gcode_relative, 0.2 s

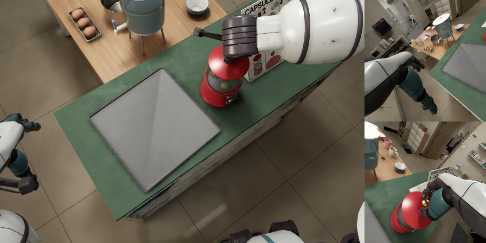R 721 124 256, -1 -1 -100, 79 -61 0, 26, tips 22 36 153, 34 82 154, 8 82 154. L 492 697 326, 0 0 -100, -100 0 0, 119, tips 21 14 152, 30 -130 154, 6 -130 154. Camera 271 401 962, 34 -10 -93, -21 -98 3

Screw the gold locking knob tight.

T1 G91 G1 X-0.5 Y-0.9 Z0.4 A0.3 B-0.2 C23.3 S28.3
T2 G91 G1 X-0.3 Y0.2 Z0.0
